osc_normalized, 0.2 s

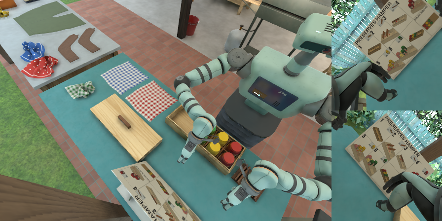R 588 -120 927, 3 0 -100, 100 3 3, 29, tips 12 18 105, 18 60 106, 3 60 105. L 600 111 928, 2 0 -100, -100 5 -2, 28, tips 12 -19 105, 18 -60 105, 4 -60 105. Base. Camera 843 -75 1646, -44 -33 -83, -68 73 7

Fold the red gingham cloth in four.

[0.034, 0.002, -0.001, 0.001, -0.003, -0.086, 0.28, 0.000, 0.000, 0.000, 0.000, 0.000, 0.000, 0.000, 0.000, 0.000, 0.020, -0.020, -0.004, -0.002, -0.008, 0.009, 0.29, 0.000, 0.000, 0.000, 0.000, 0.000, 0.000, 0.000, 0.000, 0.000, 0.000, 0.000, 0.000]
